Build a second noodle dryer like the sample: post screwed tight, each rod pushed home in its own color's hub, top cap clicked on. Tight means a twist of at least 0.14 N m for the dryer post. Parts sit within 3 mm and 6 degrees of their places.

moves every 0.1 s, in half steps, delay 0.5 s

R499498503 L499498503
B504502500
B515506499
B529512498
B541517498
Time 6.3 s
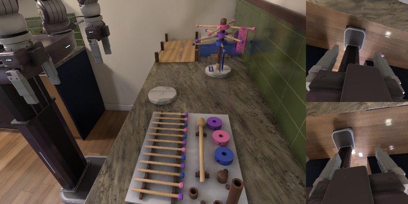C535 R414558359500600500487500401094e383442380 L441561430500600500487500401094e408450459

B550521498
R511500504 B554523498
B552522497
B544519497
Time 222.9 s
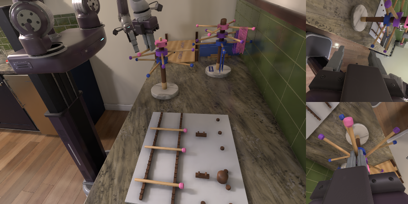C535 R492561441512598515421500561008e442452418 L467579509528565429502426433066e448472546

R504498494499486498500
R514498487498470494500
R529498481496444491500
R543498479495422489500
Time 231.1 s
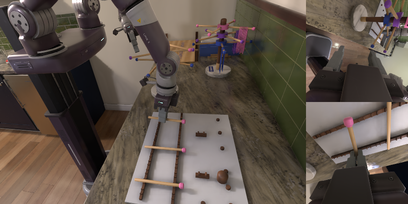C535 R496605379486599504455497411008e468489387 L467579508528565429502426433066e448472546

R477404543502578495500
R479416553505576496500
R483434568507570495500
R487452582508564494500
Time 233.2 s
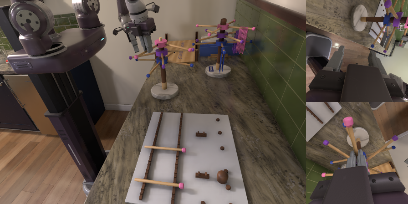C535 R489561436512598515419500559008e439451415 L467579509528565429502426433066e448472546

R505498507
R505500507
R505500507
R505498507
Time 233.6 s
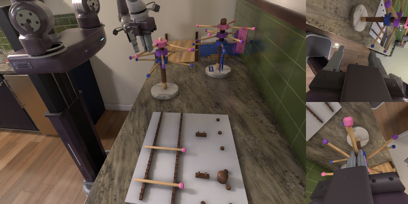C535 R489561437511598515419500559008e439452416 L467579509528565429502426433066e448472546

R503498507
R503500507
R503500507
R502498504
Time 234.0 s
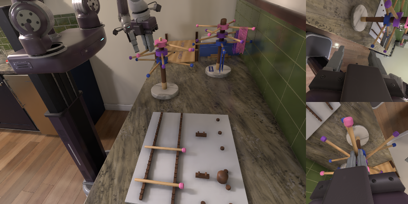C535 R491561439511598515419500559008e441452417 L467579509528565429502426433066e448472546

hold
hold
hold
R506498493499488498500
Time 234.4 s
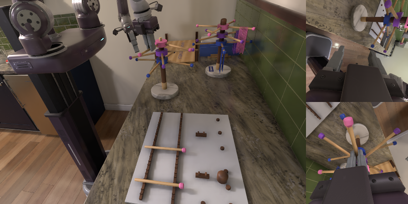C535 R492561441511598515419500559008e442453418 L467579509528565429502426433066e448472546

R514498487498470494500
R530498483496444491500
R544500481497422488500
R553500486498412486500
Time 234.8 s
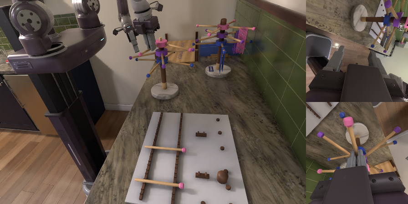C535 R492561441512598515419500559008e442453418 L467579509528565429502426433066e448472546

R557498495499408483500
R553498506501410482500
R547498513504416485500
R540498518508424488500
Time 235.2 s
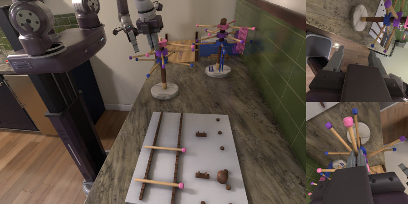C535 R499561438510598517403506525008e446455416 L467579509528565429502426433066e448472546

R532498519507436491500
R522500517508448492500
R515500515509460496500
R508500509506474498500
